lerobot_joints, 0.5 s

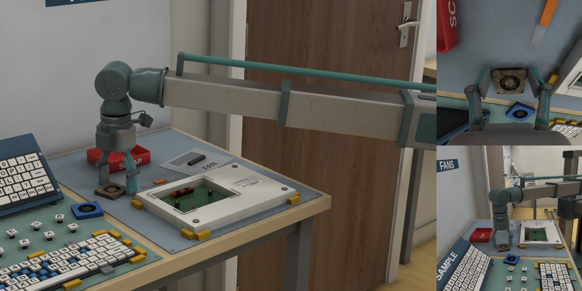R joints 77 95 217 217 0 -95 -61, 253 -867 15, 0 0 -100, 27 96 0, 64. Torso joints 502. Base. Camera 1542 -230 653, -89 -29 -36, -31 95 2
{"j1.pos": 76.8, "j2.pos": 94.8, "j3.pos": 216.9, "j4.pos": 216.8, "j5.pos": 0.0, "j6.pos": -94.8, "j7.pos": -61.3, "grip.pos": 67, "t1.pos": 501.6, "forward.pos": 0.0, "left.pos": 0.0, "turn_left.pos": 0.0}

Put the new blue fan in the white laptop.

{"j1.pos": 76.8, "j2.pos": 96.2, "j3.pos": 218.1, "j4.pos": 218.1, "j5.pos": 0.0, "j6.pos": -96.2, "j7.pos": -61.1, "grip.pos": 67, "t1.pos": 501.6, "forward.pos": -0.1, "left.pos": 0.1, "turn_left.pos": 0.0}
